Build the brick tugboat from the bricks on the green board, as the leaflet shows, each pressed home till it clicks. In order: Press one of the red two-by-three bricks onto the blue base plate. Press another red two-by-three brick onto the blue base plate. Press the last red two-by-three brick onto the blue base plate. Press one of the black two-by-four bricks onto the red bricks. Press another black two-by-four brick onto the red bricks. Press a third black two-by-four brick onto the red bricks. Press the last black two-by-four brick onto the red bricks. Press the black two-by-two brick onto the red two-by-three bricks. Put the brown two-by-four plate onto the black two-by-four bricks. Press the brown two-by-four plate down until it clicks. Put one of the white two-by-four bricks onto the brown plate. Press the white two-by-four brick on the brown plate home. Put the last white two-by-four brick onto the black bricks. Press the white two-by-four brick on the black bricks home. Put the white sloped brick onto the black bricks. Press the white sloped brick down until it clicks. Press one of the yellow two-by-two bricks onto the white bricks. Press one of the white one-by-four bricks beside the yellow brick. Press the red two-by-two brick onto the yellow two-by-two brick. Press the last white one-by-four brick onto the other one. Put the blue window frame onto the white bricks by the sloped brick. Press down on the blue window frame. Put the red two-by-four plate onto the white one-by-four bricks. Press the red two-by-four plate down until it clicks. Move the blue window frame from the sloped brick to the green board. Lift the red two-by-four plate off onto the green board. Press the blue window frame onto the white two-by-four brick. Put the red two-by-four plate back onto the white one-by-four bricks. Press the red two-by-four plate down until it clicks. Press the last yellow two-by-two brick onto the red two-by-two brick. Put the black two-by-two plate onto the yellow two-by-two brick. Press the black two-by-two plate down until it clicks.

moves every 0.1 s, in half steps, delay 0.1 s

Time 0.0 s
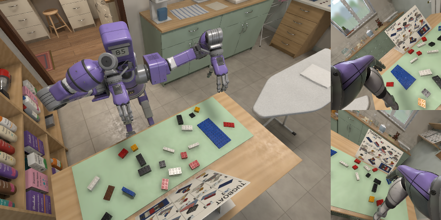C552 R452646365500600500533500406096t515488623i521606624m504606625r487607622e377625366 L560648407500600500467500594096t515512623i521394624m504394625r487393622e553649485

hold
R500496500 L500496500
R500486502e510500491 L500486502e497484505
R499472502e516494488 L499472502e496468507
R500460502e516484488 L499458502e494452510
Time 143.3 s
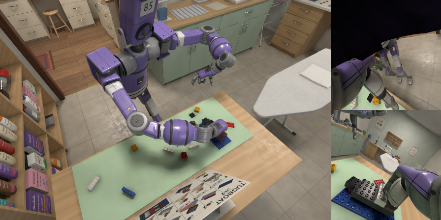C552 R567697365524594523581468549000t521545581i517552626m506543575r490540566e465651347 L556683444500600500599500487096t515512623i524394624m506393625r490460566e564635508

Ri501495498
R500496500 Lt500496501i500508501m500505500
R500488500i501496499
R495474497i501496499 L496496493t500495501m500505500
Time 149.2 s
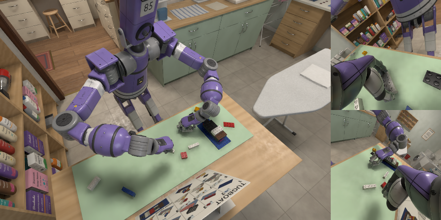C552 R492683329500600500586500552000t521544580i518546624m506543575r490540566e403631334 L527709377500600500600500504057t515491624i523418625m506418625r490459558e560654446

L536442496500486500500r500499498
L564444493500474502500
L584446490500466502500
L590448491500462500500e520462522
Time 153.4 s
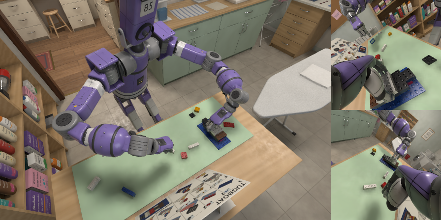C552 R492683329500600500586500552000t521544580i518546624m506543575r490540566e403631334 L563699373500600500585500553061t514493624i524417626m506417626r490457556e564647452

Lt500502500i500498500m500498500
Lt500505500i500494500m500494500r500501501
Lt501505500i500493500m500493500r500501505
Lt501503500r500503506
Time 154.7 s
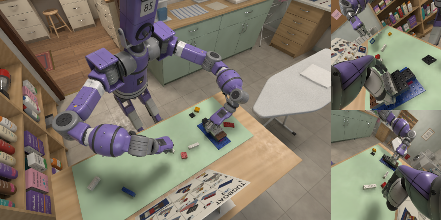C552 R492683329500600500586500552000t521544580i518546624m506543575r490540566e403631334 L563697373500600500585500553074t515498624i524409626m506409626r490460566e565646453

L500462500
L500476500
hold
hold
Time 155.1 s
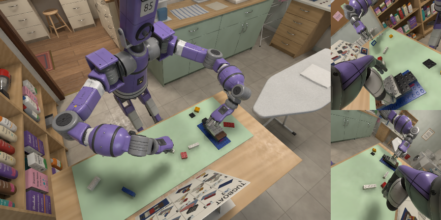C552 R492683329500600500586500552000t521544580i518546624m506543575r490540566e403631334 L563692373500600500585500553074t515498624i524409626m506409626r490460566e565643453

hold
Lt505497501i500496499m500499500
Lt532480499i501482495m500490500r500501507
Lt553454487i502468488m500469497r499492533
Lt550432468i502462481m499456489r495450553
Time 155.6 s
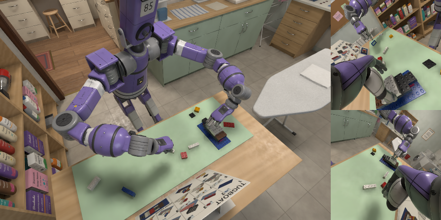C552 R492683329500600500586500552000t521544580i518546624m506543575r490540566e403631334 L563692373500600500585500553072t536487625i524397623m506402626r490461571e565643453

Lt516424455i502471481m498454479r493406530
Lt487441462m498474484r494406495
Li501491491m499489491
Lt490490493i499499500m500499499
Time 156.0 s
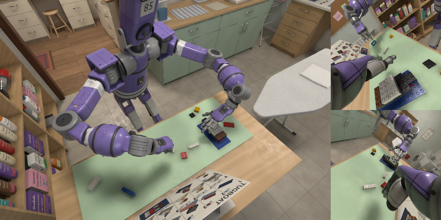C552 R492683329500600500586500552000t521544580i518546624m506543575r490540566e403631334 L563692373500600500585500553028t561400576i527361601m504352607r483360602e565643453

Lt497506505i493520517m499521513r500504503
Lt495521512i490555528m499568516r502544521
Lt485534512i492579521m501596482r505588505
Lt473542502i498567507m503576454r507589466
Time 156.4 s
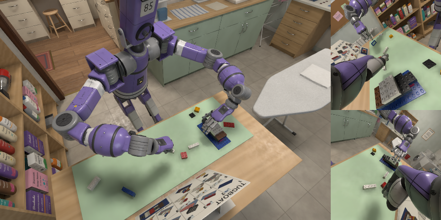C552 R492683329500600500586500552000t521544580i518546624m506543575r490540566e403631334 L563692373500600500585500553000t554411586i518398625m503401625r484386617e565643453

Lt472537494i500536497m502534455r505554450
Lt481525495i501512497
Lt491511497i500502499m500501494
Lt495502496i501504499r500500494
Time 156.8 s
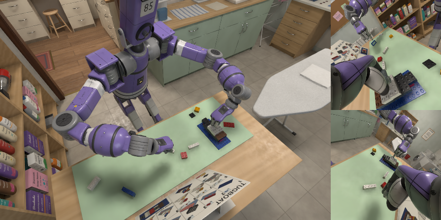C552 R492683329500600500586500552000t521544580i518546624m506543575r490540566e403631334 L563692373500600500585500553000t525454584i517449625m506456576r490460571e565643453

L502500500499500506500t497501498i500501500
L504504499495500515500t499501498i500501500
L504508501491502523500t499501499
L504512501490502527500t499500499
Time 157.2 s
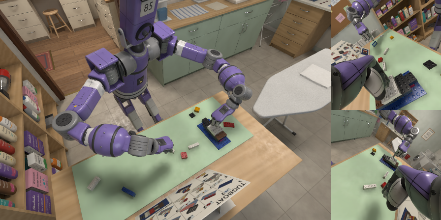C552 R492683329500600500586500552000t521544580i518546624m506543575r490540566e403631334 L563692373493600498584507553000t522456581i517452625m506456575r490460566e565645452

L506512501490502529500
L504512499490500527500
L504508499491500521500
L502506501494500516500
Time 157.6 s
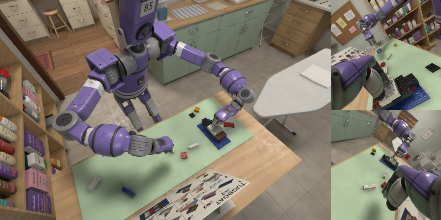C552 R492683329500600500586500552000t521544580i518546624m506543575r490540566e403631334 L564694373474596491582527551000t521456581i517452625m506456575r490460566e562650449

L502502501496500509500
hold
hold
hold
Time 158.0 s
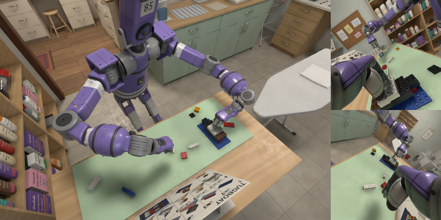C552 R492683329500600500586500552000t521544580i518546624m506543575r490540566e403631334 L564694373469594488580533550000t521456581i517452625m506456575r490460566e562651449

Le501488494
Le505478497
L502500500e509468496
L502500500500500500500e509466496
Le507474496
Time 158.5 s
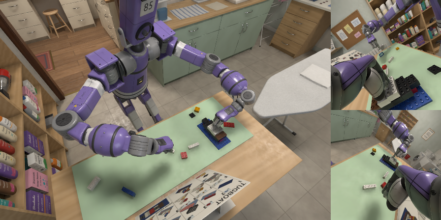C552 R492683329500600500586500552000t521544580i518546624m506543575r490540566e403631334 L564694373469594488580533550000t521456581i517452625m506456575r490460566e563646448

Le507470494
Le505470495
Le502472491
Le502474491
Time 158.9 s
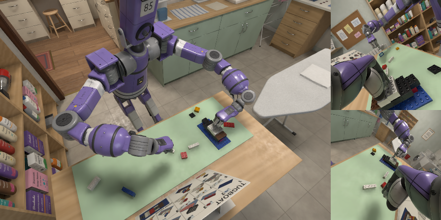C552 R492683329500600500586500552000t521544580i518546624m506543575r490540566e403631334 L564695373469594488580533550000t521456581i517452625m506456575r490460566e564640447

Le501470487
hold
hold
hold
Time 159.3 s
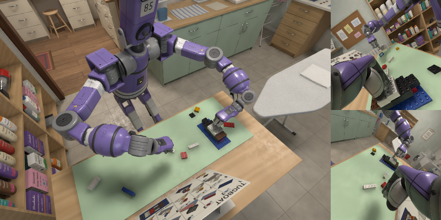C552 R492682329500600500586500552000t521544580i518546624m506543575r490540566e403631334 L564695373469594488580533550000t521456581i517452625m506456575r490460566e564636446

L502502501
L502504501
L502514501
L500522500
L500530500e494530493
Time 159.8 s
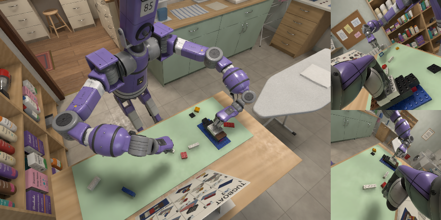C552 R492682329500600500586500552000t521544580i518546624m506543575r490540566e403631334 L564696373469594488580533550000t521456581i517452624m506456575r490460566e563638445

L500538500e492536492
L500538502e495530495
hold
hold
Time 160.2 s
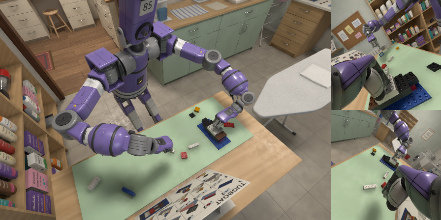C552 R492682330500600500586500552000t521544580i518546624m506543575r490540566e403631334 L564697373468594487580534550000t521456581i518453624m506456575r490460566e563641445

L500532500i499499500
L500518500
L500504500e504504507
L500502500i499498501e504504509
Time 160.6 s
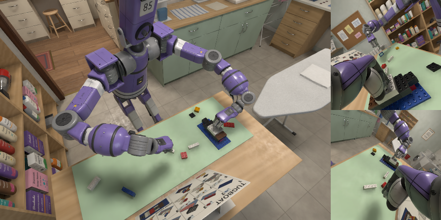C552 R492683330500600500586500552000t521544580i518546624m506543575r490540566e403631334 L564697373468594488580533550000t521456581i517452624m506456575r490460566e563641446

Li499497501
Li499498501
Li499499500
Li500501500
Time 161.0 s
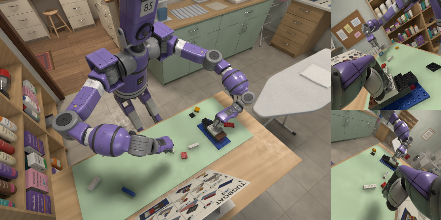C552 R492682329500600500586500552000t521544580i518546624m506543575r490540566e403631334 L564697373469594488580533550000t521456581i517451625m506456575r490460566e563641446

hold
L500502500
Rt500500508i499510503m500500504 L500502500
Rt498492528i499528505m499502520
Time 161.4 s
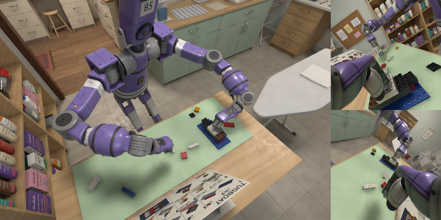C552 R492682329500600500586500552000t521544582i517548624m506543576r490540566e403631334 L564697373469594488580533550000t521456580i517452625m506456575r490460566e563641446

Rt496469542i501545503m499523541
Rt495451534i505547499m500555544
Rt496453515i506535496m500552528
Rt498474500i504518496m501535507
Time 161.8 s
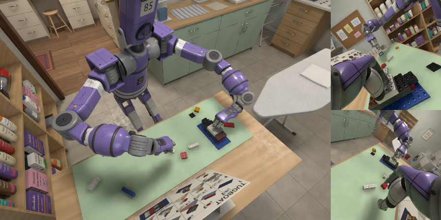C552 R492682329500600500586500552079t516499626i521597627m505589626r490540566e403631334 L564697373469594488580533550000t521456580i517452625m506456575r490460566e563641446

Rt499489497i503509497m501517499 Li500501500
hold
hold
hold
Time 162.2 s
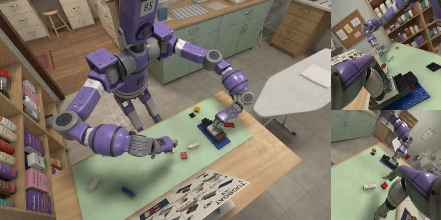C552 R492682329500600500586500552096t515488623i523602626m506606625r490540566e403631334 L564697373469594488580533550000t521456580i517452625m506456575r490460566e563641446

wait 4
R485492495500496500500t500506502i500501500m500497501 L500492500
R467488489500494500500t500507502i500498500m500494501 L500482502
R440496481500490500500t500506501m500494500 L497468507502500500500e509492519
R416512475500486500500i500497500m500496500 L494460516501500498500e517492537
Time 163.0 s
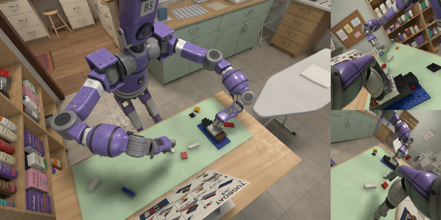C552 R488681328500600500584500554092t515494625i523600626m506602626r490540566e398631336 L564695373469594489580533550000t521456580i517453624m506456575r490460566e564640448

R405522471500484500500t500502500i501500500m500499500 L485464543503500493500e528494574
R398526471500482502500t500509501i500496500m500496500r500500498 L478474571504500491500e531492606
R398524471500482502500t500501500i500501500m500499500r500500499 L474480590504500489500
R398524469500482502500t500498500i500500499r500500501 L472482597505500486500
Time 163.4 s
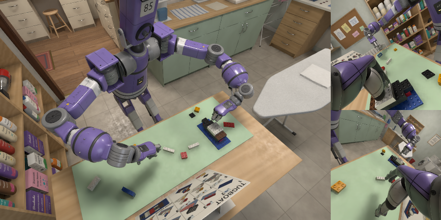C552 R468685322500600499577500564082t515500625i524597626m506598625r490540565e387632340 L561689383474596491582527551000t521456580i517453624m506456575r490460566e569638467

R398524469500484500500t500495499r500500501 L470482598505500486500
R398526469500484500500 L468482598505500486500
R400524470500482502500 L467484596505500488500e492474596
R400524468500482502500 L468484598507500488500
